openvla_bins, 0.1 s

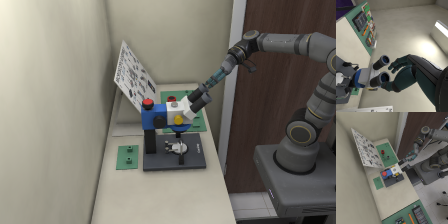R 147 -100 1010, -69 62 38, -31 22 -93, 36, tips 13 15 105, 21 64 105, 5 64 105. Base. Camera 1597, -2 -82 -57

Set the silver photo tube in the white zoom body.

135 124 137 122 143 123 104 128 128 128 128 126 128 128 126 128 128 128 128
